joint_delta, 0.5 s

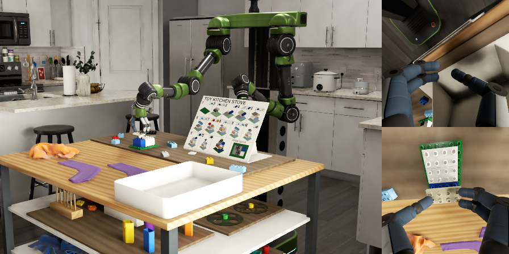R joints -8 48 48 140 99 92, 727 -205 959, 1 0 -100, -1 100 0, 44, tips 0 -31 129, 12 30 131, -12 30 131. L joints -26 -14 142 138 110 55, 342 170 994, 0 0 -100, 64 77 0, 20, tips 0 19 129, 12 -18 131, -12 -18 131. Torso joints 669. Base. Camera 2232 1605 1410, -71 -68 -18, -69 72 0

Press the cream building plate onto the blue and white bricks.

R501506468503486511485t500510496i500492497m500492497 L500500500500500500501t500500500i500500500m500500500 B500500500
